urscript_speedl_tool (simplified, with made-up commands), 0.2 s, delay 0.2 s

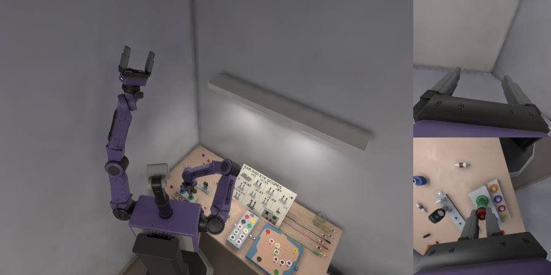R -124 1455 849, 0 100 0, -80 0 -60, 20. L -250 417 824, 38 -87 31, 65 48 59, 94. Base. Camera 1577, -1 73 68, 100 1 0

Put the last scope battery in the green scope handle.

right: speedl(in_tool([0.000, 0.000, 0.003, 0.00, 0.00, 0.00]), a=5)
right: rq_move(255)
left: speedl(in_tool([0.000, 0.000, 0.000, 0.00, 0.00, 0.00]), a=5)
left: rq_move(0)
set_base([0.000, 0.000, 0.00])
